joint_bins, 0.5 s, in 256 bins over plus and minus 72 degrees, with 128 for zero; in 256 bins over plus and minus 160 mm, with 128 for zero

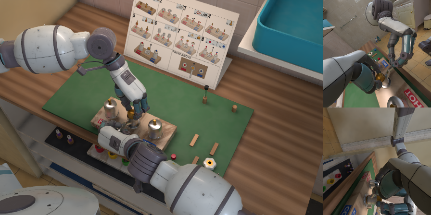R joints 117 23 -87 128 47 -35 -14, 518 276 109, 55 53 -65, -55 81 19, 7, tips 22 44 153, 30 73 155, 6 69 152. L joints 123 79 -80 116 118 -67 -45, 601 313 111, 0 -2 -100, -20 98 -2, 13, tips 22 -39 153, 34 -80 155, 8 -64 150. Torso joints 279. Base. Camera 237 -276 1043, 38 46 -80, 76 -65 -1

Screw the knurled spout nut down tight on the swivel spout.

128 128 128 128 128 128 128 0 128 127 128 128 128 128 128 128 128 131 124 125 123 135 120 110 0 126 130 129 128 127 129 128 128 128 128 128 128 128
